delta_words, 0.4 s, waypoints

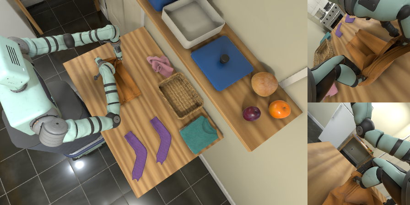R -275 1120 619, -14 97 22, -48 -26 84, 0, tips 13 38 102, 18 49 106, 3 45 104. L -159 1123 688, -14 97 22, -51 -26 82, 0, tips 14 -34 103, 14 -47 104, 3 -45 103. Base. Camera 1221, 7 95 31, 100 -8 0

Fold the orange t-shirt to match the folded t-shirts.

R left 1 away 2 tipaway 0t503520489i498479490m501493497 L left 2 away 2 tipaway 0t502478489i503515493m501505498 B500489500
